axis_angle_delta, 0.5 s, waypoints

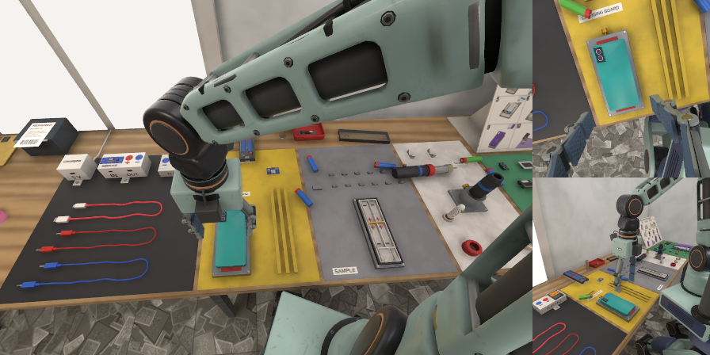R 159 310 150, 1 0 -100, 40 -92 0, 88. Base. Camera -10 160 595, 57 20 -79, 33 -94 0

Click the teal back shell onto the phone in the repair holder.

done
